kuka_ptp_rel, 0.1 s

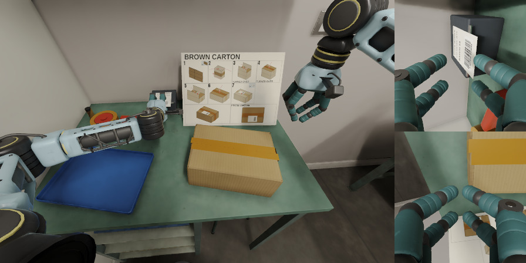R joints 103 24 -82 70 97 -107 -51, 542 -126 229, 0 0 -100, -15 99 0, 4, tips 19 -10 131, 19 10 131, -19 11 132, -19 -11 131. L joints 51 64 -65 118 2 -75 86, 594 336 115, 86 37 -36, -33 -15 -93, 30, tips 19 23 131, 19 -23 131, -19 -23 131, -19 23 131. Torso joints 656. Base. Head 18 46. Camera 131 26 508, 66 22 -72, 31 -95 0

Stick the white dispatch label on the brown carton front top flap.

R: GRIP(3.5)
L: PTP_REL {A1 -1.35, A2 -1.14, A3 -0.87, A4 -3.27, A5 -5.76, A6 2.11, A7 3.17}
L: GRIP(29.9)
